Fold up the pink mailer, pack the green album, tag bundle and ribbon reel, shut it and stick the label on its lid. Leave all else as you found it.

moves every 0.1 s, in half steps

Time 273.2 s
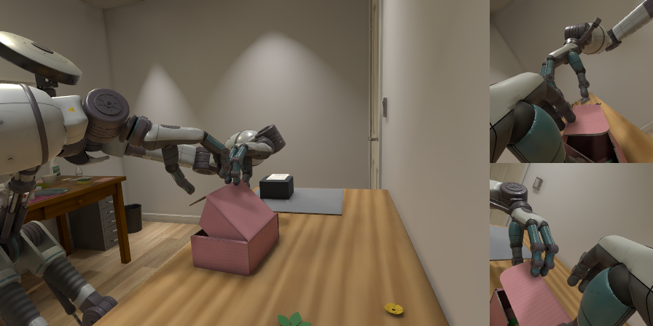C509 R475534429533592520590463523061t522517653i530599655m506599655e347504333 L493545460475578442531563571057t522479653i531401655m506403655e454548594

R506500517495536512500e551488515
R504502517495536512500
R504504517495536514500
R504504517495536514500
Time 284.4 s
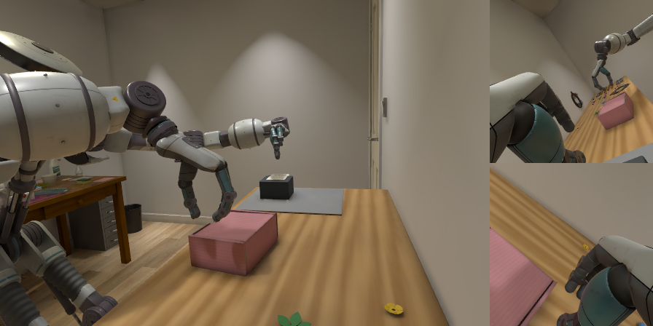C509 R477547409500600499597500474034t522531654i530585654m506585654e364498340 L532537570495574433509568573018t522469653i523415655m509445593e433530634

L513500594490498503500
L513498594490498503500
L511500594490496503500
L511508590490496503500
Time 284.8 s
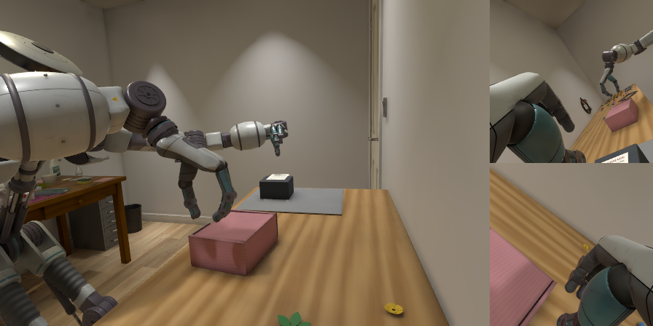C509 R477547408500600499597500474034t522531654i530585654m506585654e364498340 L534537588496568427506573568018t522469653i523415655m508445593e434531632

L509534575492498501500
L507560551494500501500
L504580518498500502500
L503580492
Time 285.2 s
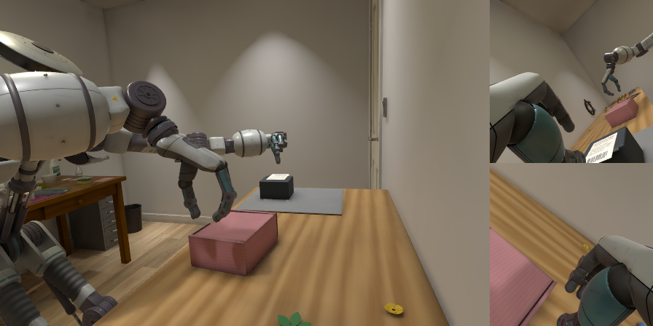C509 R477547409500600499597500474034t522531654i530585654m506585654e364498340 L535550600496564423504577563018t522469653i523415655m508445593e438533627

L501548488
L501514494
hold
hold
